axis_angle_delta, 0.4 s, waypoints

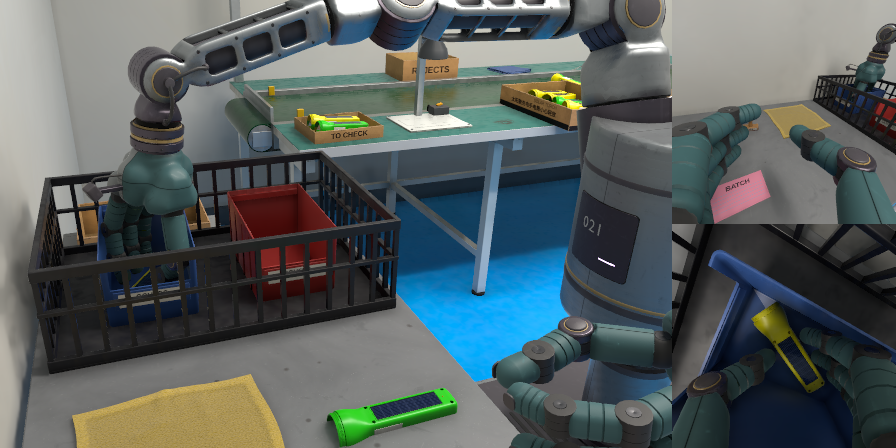R 991 -176 788, 13 -3 -99, 45 -89 8, 56, tips 0 -28 232, 37 36 235, 0 56 235, -37 86 235. L 685 455 933, 89 -43 -14, -42 -90 7, 65, tips 0 23 232, 37 -47 234, 0 -70 234, -37 -86 235. Camera 1023 835 1318, -32 -85 -41, -94 34 1

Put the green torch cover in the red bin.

right position: -0.1 0.0 11.7; thumb: 0.0 0.0 0.0; index: 0.0 0.0 0.1; middle: 0.0 0.0 0.0; ring: 0.0 0.0 0.0
left position: -1.4 -6.4 -1.5; rotation: -0.10 0.83 0.54 28.3; gripper: 6.4; thumb: 0.0 0.0 0.0; index: 0.0 -0.1 0.1; middle: 0.0 0.0 0.0; ring: 0.0 0.0 0.0
